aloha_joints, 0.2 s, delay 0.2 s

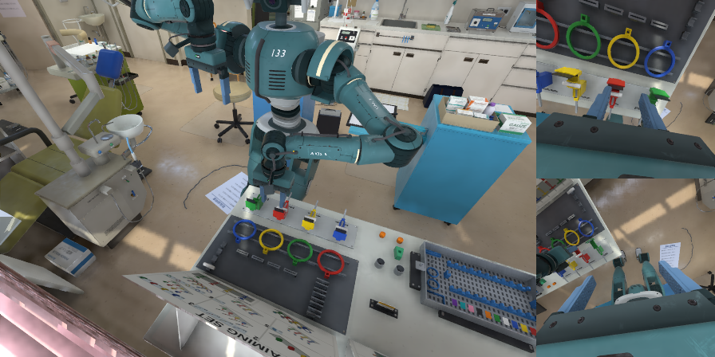R joints 118 17 -86 100 -61 96 -94, 352 -4 1228, 0 0 -100, 0 -100 0, 110. L joints 65 61 -77 121 75 -88 75, 378 244 962, 1 0 -100, 28 -96 0, 49. Torso joints 473. Base. Camera 780 549 1533, -57 -46 -69, -63 78 0
[1.142, 1.062, -1.341, 2.107, 1.315, -1.542, 1.311, 0.45, 2.067, 0.294, -1.502, 1.754, -1.063, 1.682, -1.635, 1.00, 0.473, 0.000, 0.000, 0.000]

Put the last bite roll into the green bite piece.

[1.207, 0.801, -1.364, 1.692, 1.312, -1.537, 1.144, 0.45, 2.066, 0.294, -1.503, 1.755, -1.063, 1.681, -1.635, 1.00, 0.473, 0.000, 0.000, 0.000]
